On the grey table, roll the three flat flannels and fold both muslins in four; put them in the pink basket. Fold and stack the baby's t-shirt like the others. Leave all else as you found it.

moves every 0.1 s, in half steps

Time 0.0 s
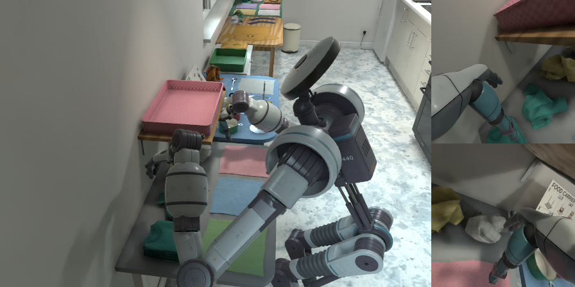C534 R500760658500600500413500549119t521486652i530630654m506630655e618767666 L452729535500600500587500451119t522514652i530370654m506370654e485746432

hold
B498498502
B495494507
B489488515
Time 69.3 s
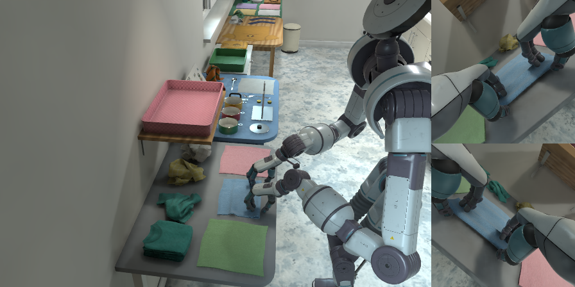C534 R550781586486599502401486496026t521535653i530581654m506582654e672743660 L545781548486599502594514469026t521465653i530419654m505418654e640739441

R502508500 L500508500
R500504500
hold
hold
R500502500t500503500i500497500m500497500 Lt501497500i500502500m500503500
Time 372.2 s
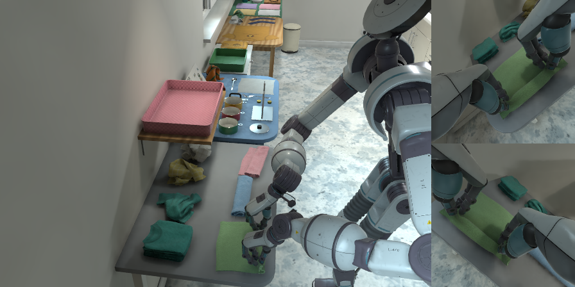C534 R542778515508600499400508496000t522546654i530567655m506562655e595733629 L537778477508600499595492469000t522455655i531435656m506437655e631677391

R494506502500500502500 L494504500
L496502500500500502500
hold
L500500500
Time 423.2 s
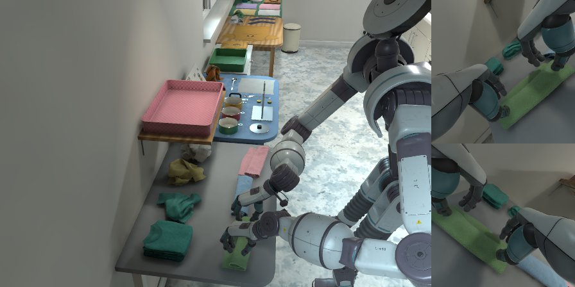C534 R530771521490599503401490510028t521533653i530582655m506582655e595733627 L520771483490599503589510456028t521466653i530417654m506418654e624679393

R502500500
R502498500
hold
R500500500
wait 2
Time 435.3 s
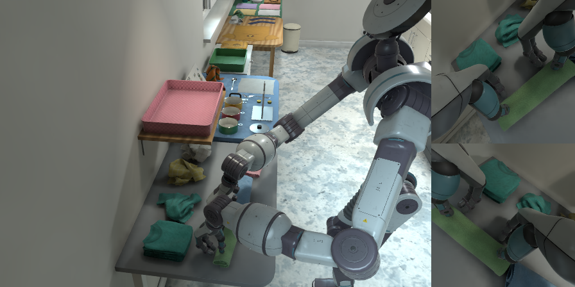C534 R509777526532594491406533508020t521538654i530578654m506578654e584726622 L499777489532594491585467459020t521462653i530422654m506421654e594699415

R494496500506498522500 L494496500506500522500
R498498502506500522500 L498498500507500522500
R500498500506500522500 L500496502507500522500e530488476
R500496500505500520500t500499500i500501500m500501500 L500496500506500522500t500503500i500498500m500498500
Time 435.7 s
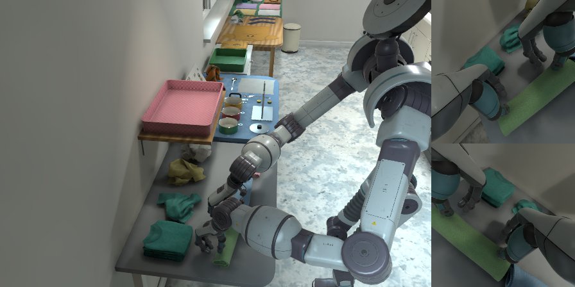C534 R507777526517598495402518509020t521537654i530578654m506578654e586727625 L497777489518598495589482458020t521462653i530422654m506421654e599697411

R494492500505500516500t500496500i500505500m500505500 L494492500503500516500t500506500i500494500m500494500
R488490503505500510500t500492500i500508500m500508500 L490492503503500510500t500509500i500491500m500491500
R486488505502500506500t500490500i500510500m500510500 L486488503502500506500t500510500i500490500m500490500
R486488503500500506500t500489500i500510500m500510500 L486488503502500506500t500511500i500489500m500489500
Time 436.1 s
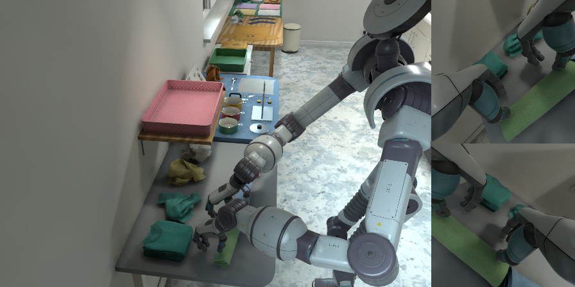C534 R505774527509600498401509509036t521530654i530586654m506586654e586727626 L495775490510600497590490457039t521471653i530412654m506412654e602696409

R486488503500500506500t500489500i500511500m500510500e490492507 L486488503502500506500t500511500i500489500m500489500
R488486503502500506500t500489500i500511500m500511500 L488488503502500506500t500511500i500489500m500489500
R486486505502500506500t500489500i500511500m500511500 L486488505502500506500t500511500i500490500m500490500
R488488503502500506500t500490500i500509500m500509500 L486488503500500506500t500508500i500493500m500493500
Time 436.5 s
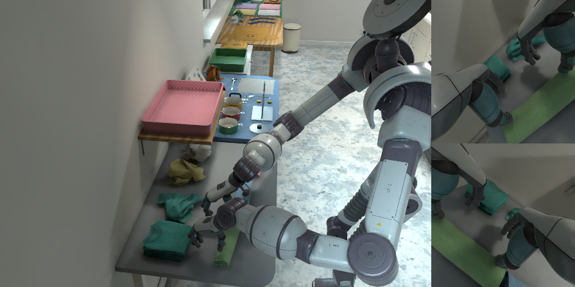C534 R503772528505600499401505509064t521516654i530600655m506600655e584725626 L492772490505600499590495457067t521485653i530398654m506398654e602696409

L492492503500500504500
R498498500
hold
hold
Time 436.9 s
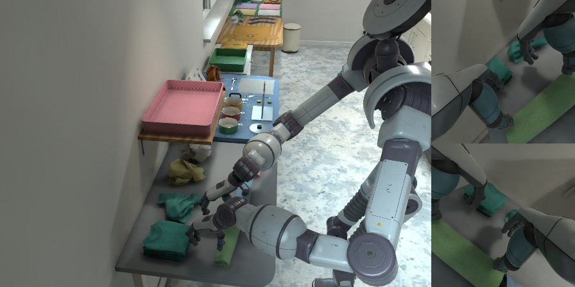C534 R502771528504600499401504509075t521510654i530606654m505605655e584725627 L491771491504600499590496457074t521489653i530395654m506394654e601696409

R514492525500496502500t500502500i500498500m500498500 L506498502500498500500
R530486550500492502500t500505500i500494500m500495500 L512496505
R541484567500492502500t500508500i500491500m500491500e528498580 L517494509500496500500
R541482565500492502500t500510500i500490500m500490500e527494578 L517492509
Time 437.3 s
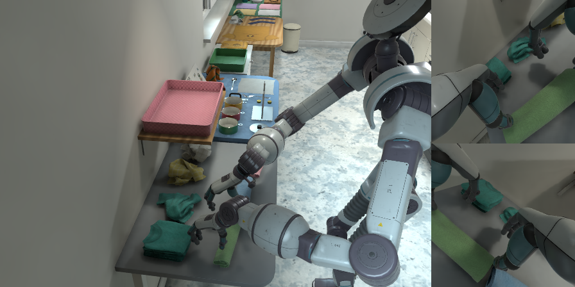C534 R507768538501600500400501505061t521516654i530598655m506598655e588725636 L494770492504600499591496459074t521489653i530395654m506394654e603696409

R538482564500490502500t500510500i500490500m500489500e527494578 L517494507500496500500
R538486562500490500500t500509500i500489500m500490500e531494576 L519496507500496500500
R538486564500492500500t500510500i500489500m500489500e531492574 L519498509500496500500
R537484566502492502500t500510500i500489500m500489500e533486574 L517494511500496500500
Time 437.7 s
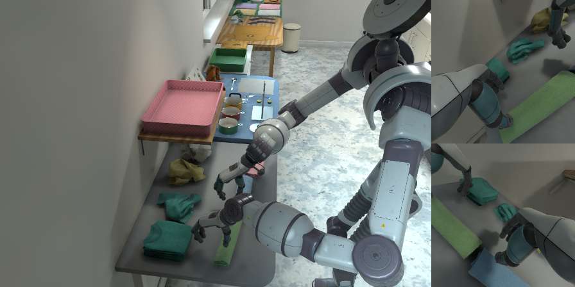C534 R515765550500600500400500498035t521529654i530584655m506584655e594724652 L497769493503600499592497462074t521489653i530395654m506394654e604696408

R539490567502494502500t500511500i500490500m500489500e537488572 L521500515500496500500
R537494568500498502500t500507500i500495500m500495500e543488569 L523502516500494502500
R537496568500500502500t500505500i500496500m500497500e545488567 L525504520500494502500
R535496568500500504500t500502499i500499500e547486567 L525504520500494502500
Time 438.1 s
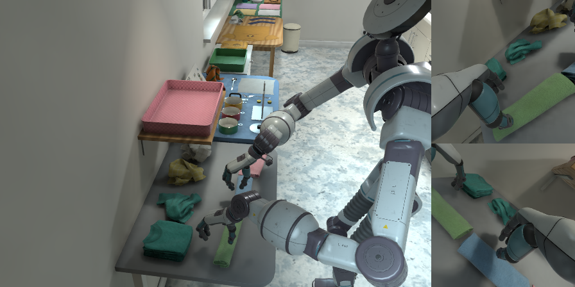C534 R523763564497600500400497496019t521537654i530576655m506577655e603721667 L502769497502600500594498465074t521489653i530395654m506394654e607698408

R535498570502500504500t500506498i500496499m500497499e549484565 L528506522500494502500
R535500570502500504500t500502500i500499500m500499500e551482565 L525508520500492502500
R535498570500500504500e551476565 L526506522500492502500
R537500570500500504500i500501500m500501500e555474564 L528508522500494500500
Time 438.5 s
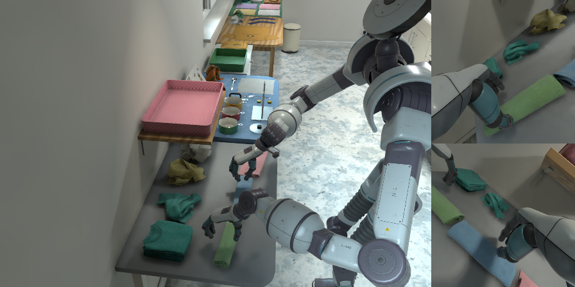C534 R530763578494600501400494496015t521540653i530575655m506575655e613718680 L507771501501600500596499470074t521489653i530395654m506394654e610701409

R537498570500500504500e554472562 L528506522500494502500
R532498564502500504500e552470557 L525506520498494502500
R521500541 L517506513
R507498516 L504500504500498500500
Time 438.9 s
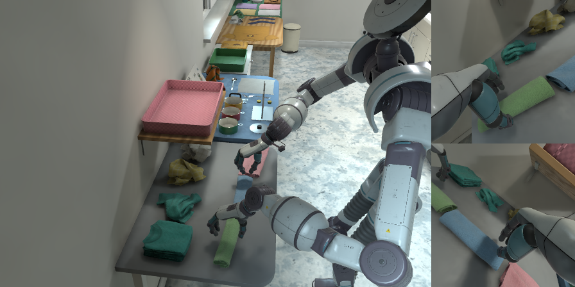C534 R535762589491600501400491496015t521540654i530575654m506576654e623712691 L511771504500600500596500473074t521489653i530395654m506394654e612704410

hold
hold
hold
R500500502
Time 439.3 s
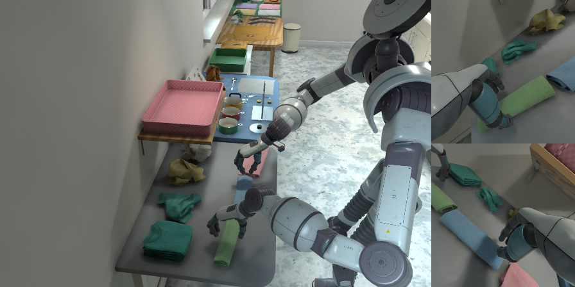C534 R535763589492600502400492496015t521540654i530575654m506576654e623712691 L511772504500600500596500474074t521489653i530395654m506394654e612704410

hold
R500500502
hold
hold
L504500500500500504500t500496500i500503500m500502500
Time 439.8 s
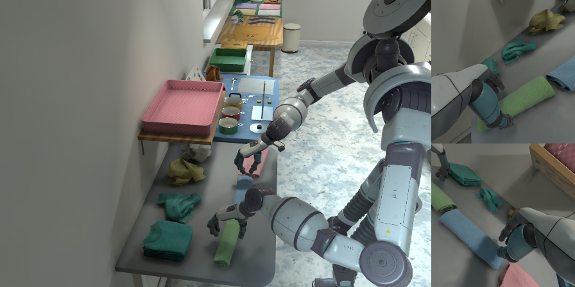C534 R535763589492600502400492496015t521540654i530575654m506576654e623712691 L511772504500600500596500474074t521489653i530395654m506394654e612704410

L510502499501500508500t500492500i500506500m500505500
L514504499503500510500t500489500i500509500m500508500
L514502497503500510500t500489500i500510500m500510500
L514502497503500510500t500490500i500510500m500511500
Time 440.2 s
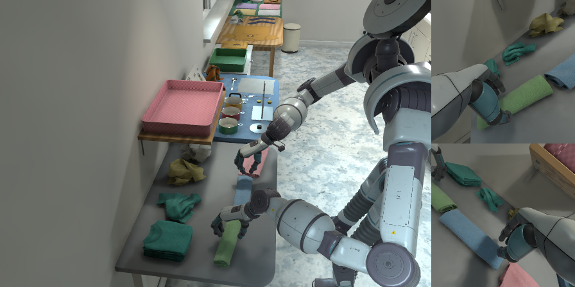C534 R535763589492600502400492496015t521540654i530575654m506576654e623712691 L514772504493600502596507474051t521477653i530406654m506405654e616704409

L514504497503500510500t500491500i500511500m500511500
L514504499503500510500t500492500i500510500m500511500
L514502499503500510500t500500499i500501500m500501500
L512502499503500510500t500496499i500503499m500501499
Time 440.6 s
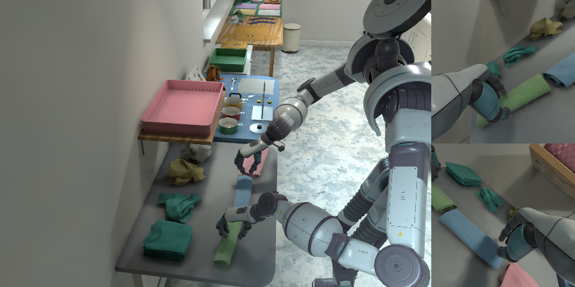C534 R535763589492600502400492496015t521540654i530575654m506576654e623712691 L516773504487599504596514474036t521470653i530414654m506414654e621704407

L512506499503500508500t500500501i500502500m500502500
L508508499502500506500t500498501
L502510500500500504500t500501500i500499500m500499500
L500512500t500495499i500502500m500501500
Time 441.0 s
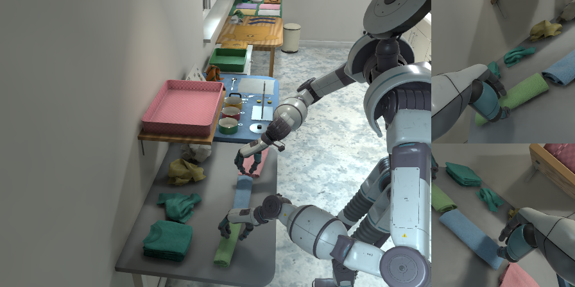C534 R535763589492600502400492496015t521540654i530575654m506576654e623712691 L517774504483598505595518474032t521469653i530416654m506415654e625705407

L500512500500500502500t500498500i500501500
L498510498i500500501m500501500
L498512498t500495499i500502499m500502499
L500514500t500501500i501500500m500501500e498502500
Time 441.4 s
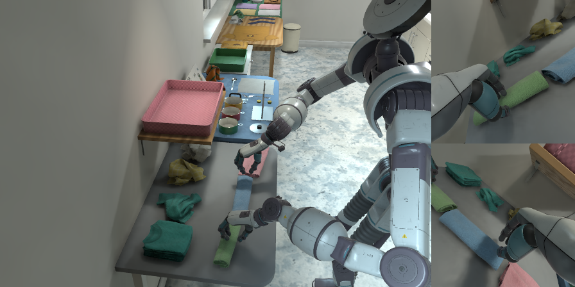C534 R535763589492600502400492496015t521540654i530575654m506576654e623712691 L517777503482598505595519474026t522464653i530419654m506417654e626706408

L500516502t500501500i500499500
L498514500i500499501
L498514500
L498516500
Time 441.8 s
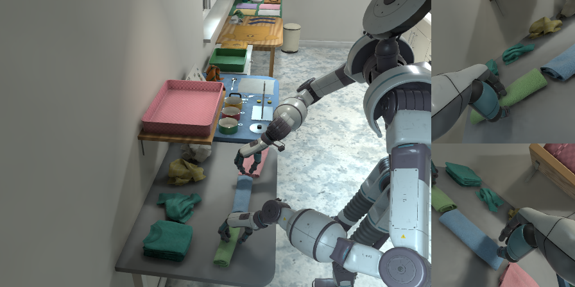C534 R535763589492600502400492496015t521540654i530575654m506576654e623712691 L517780504482598505595519474028t521466653i530418655m506418654e626707408

L500518500
Lm500499501
Li500499500
L500506500500500500500
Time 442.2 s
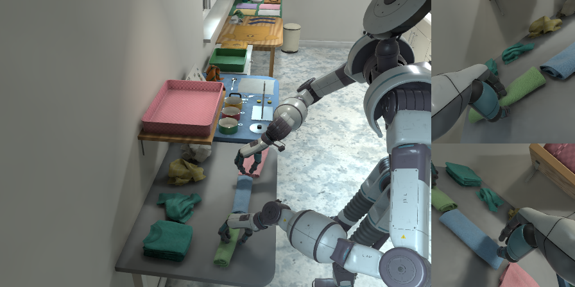C534 R535763589492600502400492496015t521540654i530575654m506576654e623712691 L517781504482598505595519474028t521466653i530418655m506418654e626708409

Lm500498501
Li500499500
Lt500499501i500502500m500500501
Lt500496500i500505500m500504500
Lt500495500m500504500
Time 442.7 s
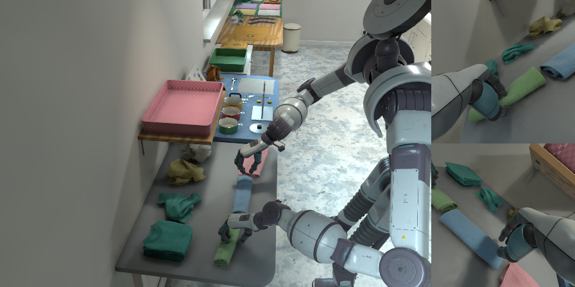C534 R535763589492600502400492496015t521540654i530575654m506576654e623712691 L516781504481598505595520474024t521464653i530420655m506420654e627708409

Lt500495500i500506500m500505500
Lt500496500i500506500
Lt500496500i500507500m500505500
Lt500495500i500507499m500505500
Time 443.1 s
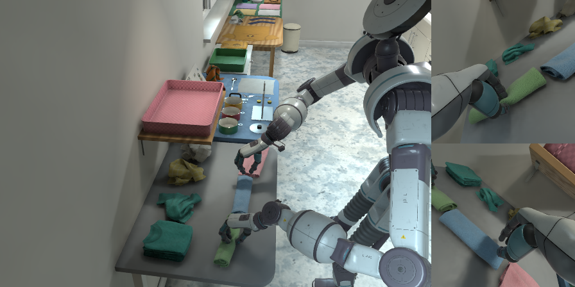C534 R535763589492600502400492496015t521540654i530575654m506576654e623712691 L516781504481598505595520474014t522459653i530425656m506424654e627708409

Lt500495500m500505500
Lt500495500i500502499m500505500
Lt500494500m500499500
Lt500494499m500499499
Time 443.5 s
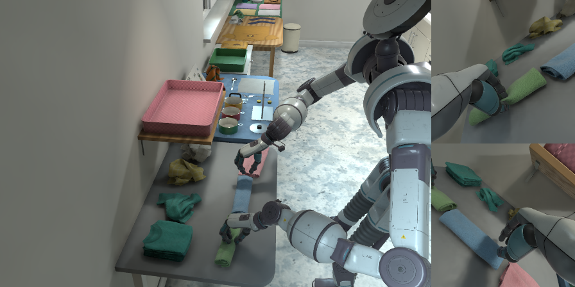C534 R535763589492600502400492496015t521540654i530575654m506576654e623712691 L516780504481598505595520474010t522455654i530425655m506425655e627708409

Lt500493499
R498500500 Lt500497499
Lt500493498i500506499m500503500
Lt500489496i500509497m500504499
Lt501487496i500510497m500505499
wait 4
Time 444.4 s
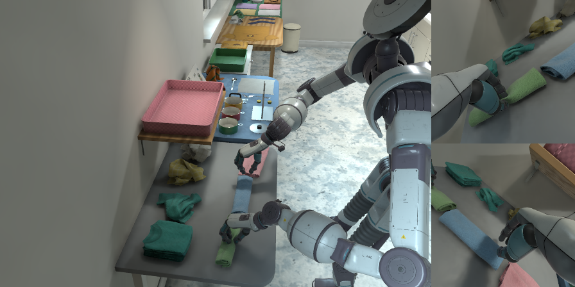C534 R535763589492600502400492496015t521540654i530575654m506576654e623712691 L516781504481598505595520474005t522451653i530426655m506426654e626708409

L500500500
L500492500
L500488500500500500500
L498484500
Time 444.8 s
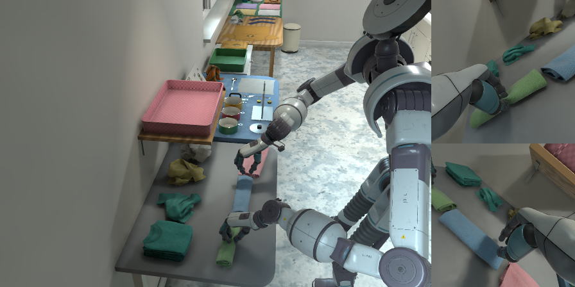C534 R535763589492600502400492496015t521540654i530575654m506576654e623712691 L516779504481598505595520474005t522451653i530426655m506426654e626708408

L498482500500500502500
L498478500
L496472502502500502500t501489496
L494462502502500502500
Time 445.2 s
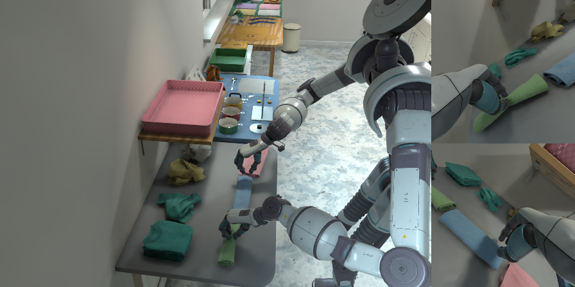C534 R535763589492600502400492496015t521540654i530575654m506576654e623712691 L515773504480598506594521475004t522451653i530426655m506427654e626706407

L492456503500500504500
L492454501
L492454503502500502500
L492458503502500502500e489478489
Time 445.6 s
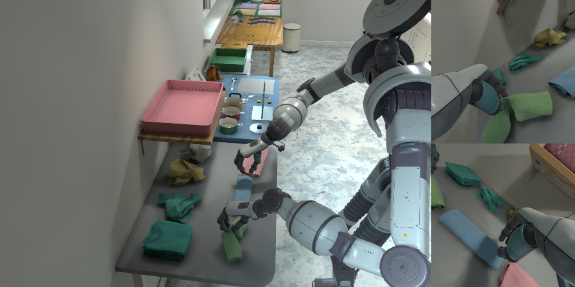C534 R535763589492600502400492496015t521540654i530575654m506576654e623712691 L514764504478597506594523475004t522451653i530426655m506427654e624703406

L496474502
hold
hold
hold
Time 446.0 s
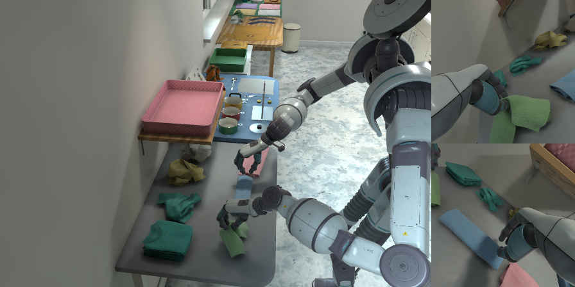C534 R535763589492600502400492496015t521540654i530575654m506576654e623712691 L514762505477597506594524475004t522451653i530426655m506427654e623701405

hold
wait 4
L502510500
L502520500
L502526500
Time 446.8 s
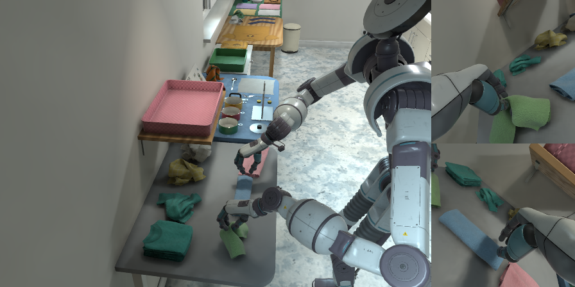C534 R535763589492600502400492496015t521540654i530575654m506576654e623712691 L514764505477597506594524475004t522451653i530426655m506427654e624702405

L502524500
L502524498
L504526498
L506524500500500502500
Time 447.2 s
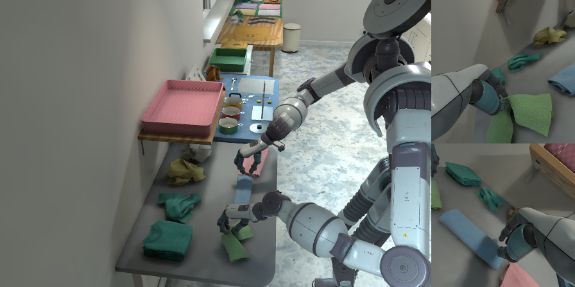C534 R535763589492600502400492496015t521540654i530575654m506576654e623712691 L514769504477597506594523475004t522451653i530426655m506427654e625704406

L508522499
L510520497500500502500
L510520495500500502500
L510520497
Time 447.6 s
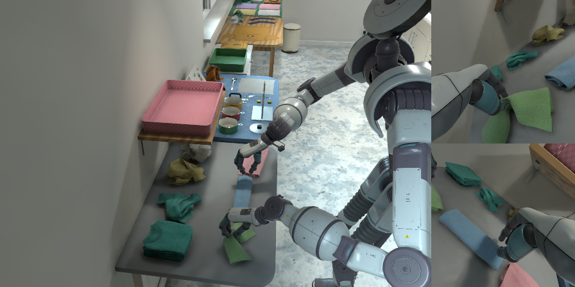C534 R535763589492600502400492496015t521540654i530575654m506576654e623712691 L516773504476597507593525475004t522451653i530426655m506427654e628706407

L510520497500500502500
L512518497500500502500
L514514497500500502500
L514510497500500502500
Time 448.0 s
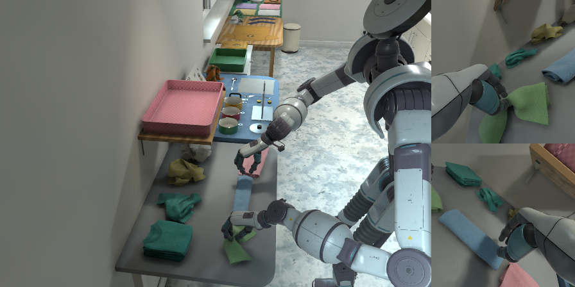C534 R535763589492600502400492496015t521540654i530575654m506576654e623712691 L518776503475596507593526475004t522451653i530426655m506427654e631707408

L514512497500500502500
L514510497500500504500
L514512495
L514512495502500502500e512498495
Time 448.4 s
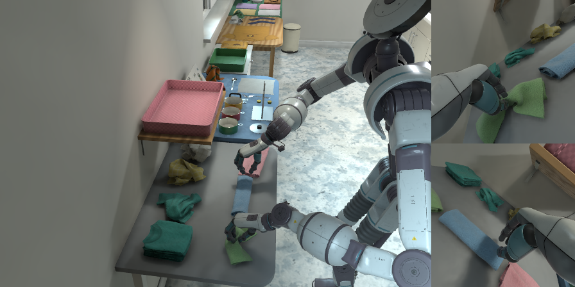C534 R535763589492600502400492496015t521540654i530575654m506576654e623712691 L521778503473596507593528475004t522451653i530426655m506427654e635708408

L512510495
L510508497
hold
L502504500500500500500
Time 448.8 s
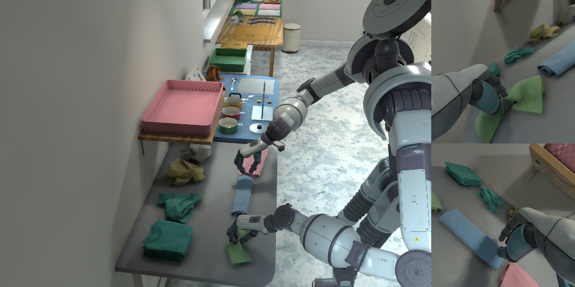C534 R535763589492600502400492496015t521540654i530575654m506576654e623712691 L522779502472596508592529475004t522451653i530426655m506427654e637708407

hold
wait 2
Lt500495498i499506498m500501499
Lt500505500i499500499m500497500
Lt500511500i500496499m500495500
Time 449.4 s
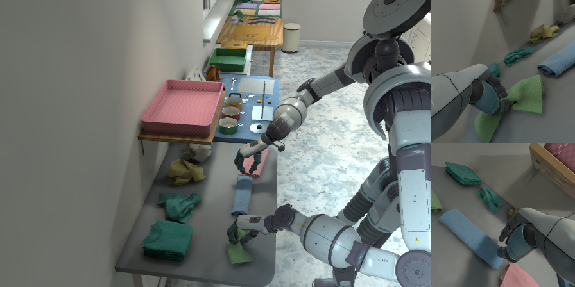C534 R535763589492600502400492496015t521540654i530575654m506576654e623712691 L522780502472596508592529475007t521453653i530426655m506426654e637708407

Lt500511501i500495500m500495501
L498502500t500508500i500495500m500495501
Lt500503500
Li500498500m500497501
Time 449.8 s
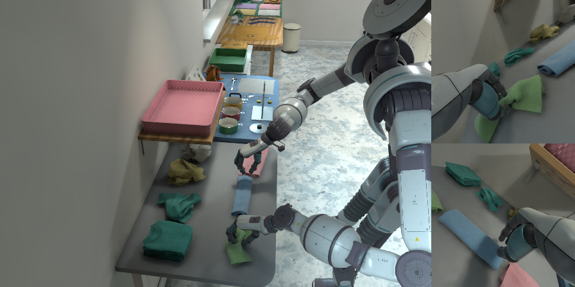C534 R535763589492600502400492496015t521540654i530575654m506576654e623712691 L522780502472596508592529475023t521464653i530420654m506420654e637708407

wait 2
L500500500t500501500i500499500m500498500
R500500494t500497499i500504500m500504500 L500496500t500504500i500495500m500494500
R499500486t500493499i500508500m500507500 L498492500498500498500t500505500i500493500m500493500
R497500480t500491500i500509500m500508500 L498490498498500496500t500504500i500494500m500494500
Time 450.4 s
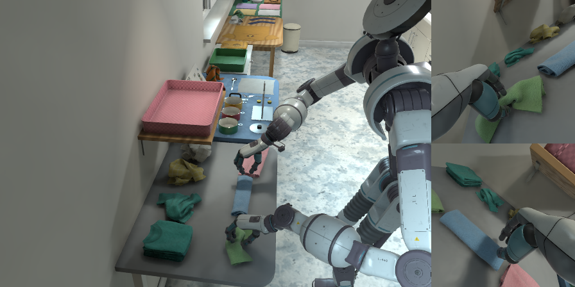C534 R535763588492600502400492496022t521537653i530579654m506580654e622713690 L522779502472596507592528475032t521467653i530415654m506414655e636707407

R497500480m500506500 L498490498500500496500i500498500m500498500
R497500482 L500490500500500496500i500501500m500502500
R499500482t500499500 L500490500500500496500i500502500
R499500482 L498488498498500496500
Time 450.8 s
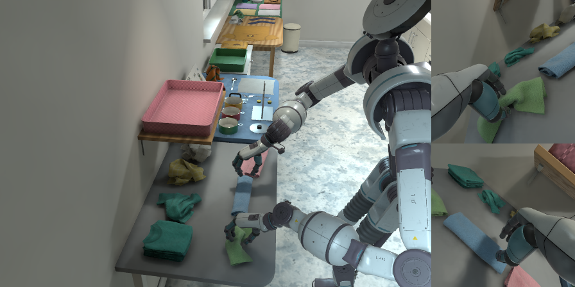C534 R534763584492600502400492496034t521531653i530585654m506585654e620715687 L522777502475597507593526475034t521469653i530414654m506414655e634705405

R496502478 L498488496498502496500
R496502464e480514473 L495486488498504494500
R494500448e471520460 L493486480497506492500
R494500436e466526450 L490482473497506492500
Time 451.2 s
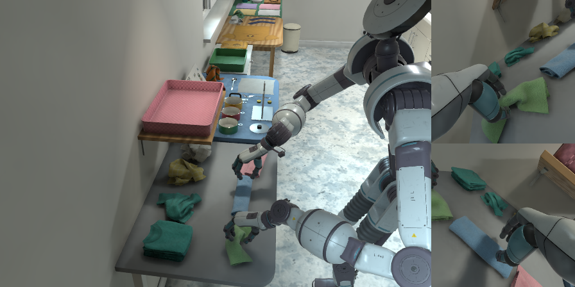C534 R533762577492600502400492496034t521531653i530585654m506586654e616718682 L522774500479598505594522472034t521469653i530414654m506415655e630700403

R493502434e468528446 L492484472497508490500
R494500436e468526446 L492482472497508490500
R494498436e470522446 L490480473497508492500
R496502436e472522444 L494484474497508492500
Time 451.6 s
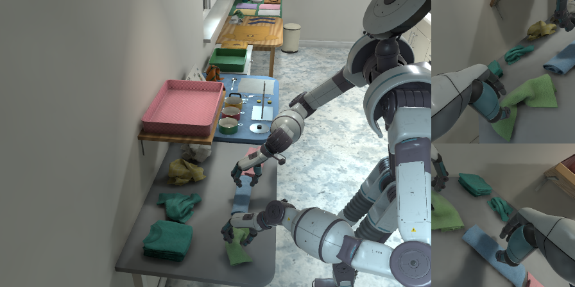C534 R532763564492600502400492496034t521531653i530585654m506586654e610723670 L520771494485599504593516467034t521469653i530415654m506415655e625690398

R494500436e472520444 L492480474497508492500
R494500436e472520444 L492482472497508490500
R494498440e474518448 L492484472497508490500
R495500460e486510465 L493488482
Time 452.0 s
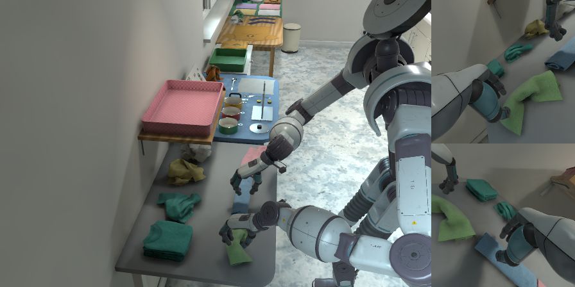C534 R531763552492600502400492496034t521531653i530585654m506586654e604727659 L519768489491600503592509461034t521469653i530415654m506415655e621680394

Re495504486
hold
L502502502
hold
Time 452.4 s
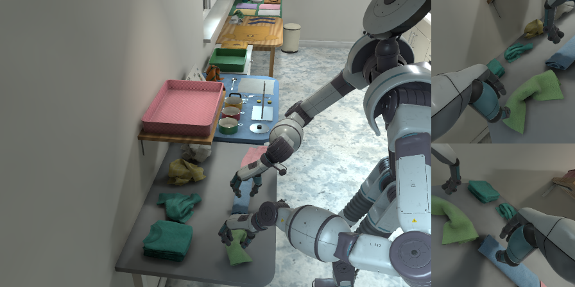C534 R531763550492600502400492496034t521531653i530585654m506586654e603728657 L519767488492600503591509461034t521469653i530415654m506415655e620679394

hold
R500502498
R500500498 L500502500
R500500498
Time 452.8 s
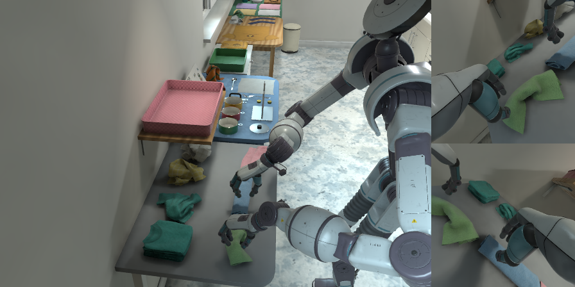C534 R531763549492600502400492496034t521531653i530585654m506586654e603728657 L519767488492600503592509461034t521469653i530415654m506415655e620679394

hold
hold
R504504478t500501500i500501500 L508504495498502498500i500499500
R509510455500500498500t500504500i500499500m500499500 L516508493498504498500t500497500i500502500m500501500
R512514441t500501500i500500501e485514451 L520510493500506498500t500499500i500501500m500502500
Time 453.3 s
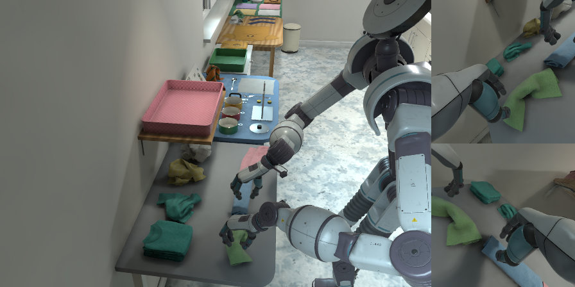C534 R531764545492600502400492496033t521532653i530585654m506585654e603730653 L520768487493600502591507459033t521468653i530415654m506415655e620678393

R510512441500498498500t500501500i499500500 L520510493500506498500t500499500m500501500
R508510443500498498500t500499500i500499500m500499500 L518510493500506496500i500501500
R510512443498498496500 L520510493500506496500
R510512443 L520510493498506498500
